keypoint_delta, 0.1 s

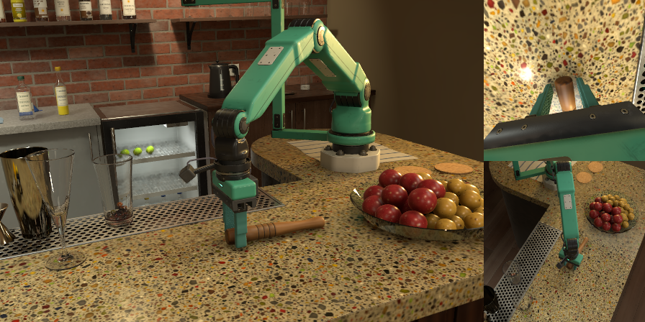R -26 390 846, 0 100 0, -38 0 92, 46. Camera 407, -1 27 96, 100 3 0

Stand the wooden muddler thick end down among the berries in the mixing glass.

R532481512500499499501499500
